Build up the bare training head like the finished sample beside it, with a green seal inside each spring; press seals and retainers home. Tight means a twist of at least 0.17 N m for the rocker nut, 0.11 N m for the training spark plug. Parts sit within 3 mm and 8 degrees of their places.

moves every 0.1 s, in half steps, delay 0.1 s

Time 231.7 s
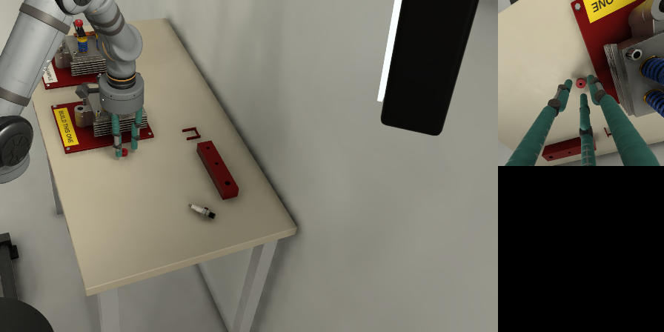C545 R456733489500600499430500571038e438611459

R500518500
R500510500
hold
R500500500
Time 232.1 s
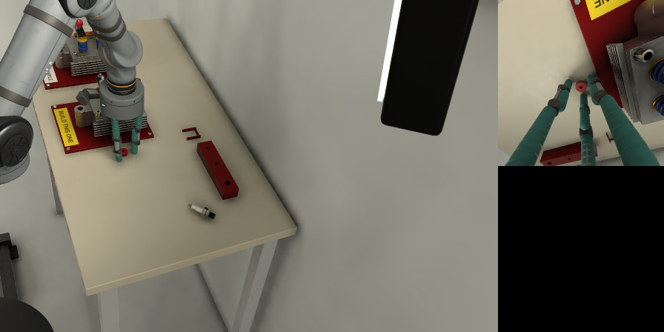C545 R456736489500600500430500571038e439613461

R500500500502500499479
hold
hold
hold
hold
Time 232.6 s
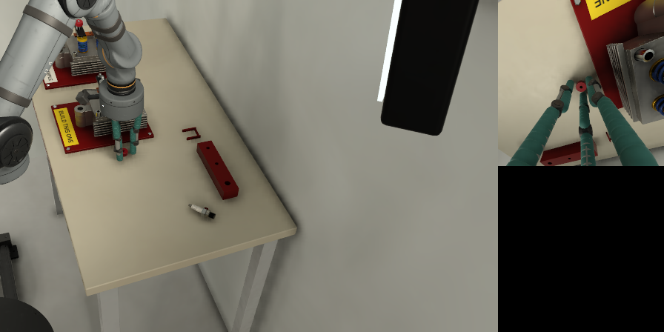C545 R456736489500600500430500571023e439613460

hold
hold
hold
R500496500
R500478500500498500500
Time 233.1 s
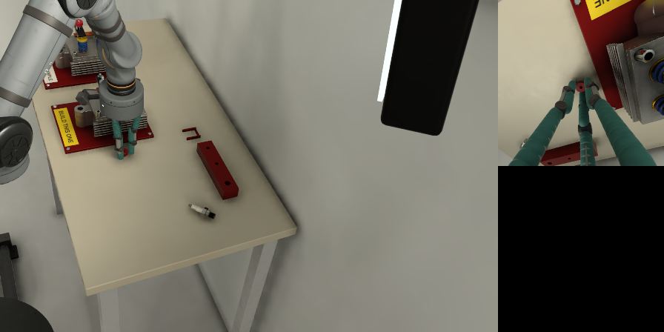C545 R456736489500600500430500571021e439613460

R499460503498496501500
R495442509498486501500
R490428517500474500500
R482422531500468500500
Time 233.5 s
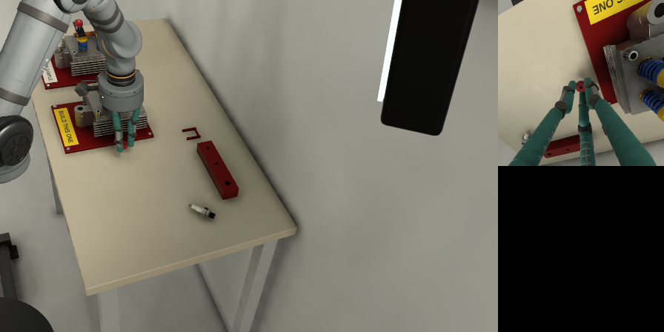C545 R455728490500600500426500568021e437608457

R477420539498464501500
R472424548498462501500
R470428553498462501500
R465434559498462501500
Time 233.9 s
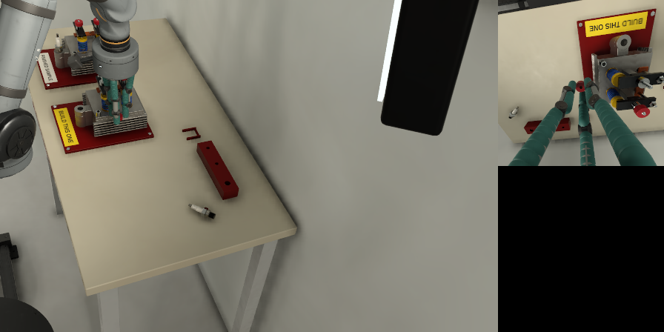C545 R450709499500600500410500543021e429601456

R463440564500464500500
R463450564500466500500
R466460561500468500500
R471480552500476500500
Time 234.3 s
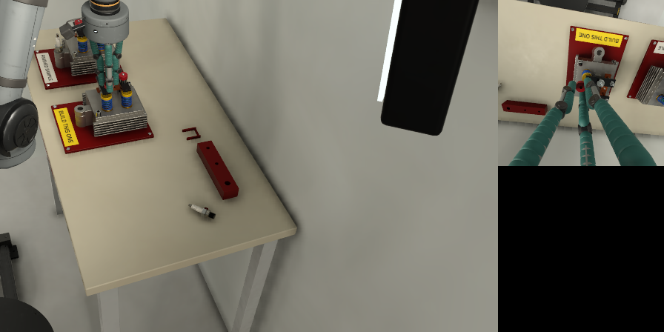C545 R443697512500600500402500519021e425600462

R479498539500486500500
R487508520500492500500
R496508506
R500504500
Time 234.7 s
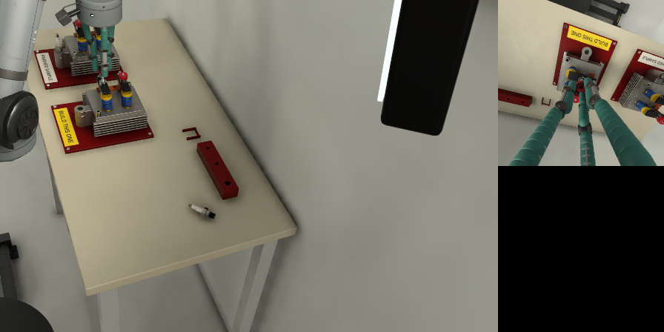C545 R439696519500600499400500509021e423602467

hold
hold
R500502500
R499504498
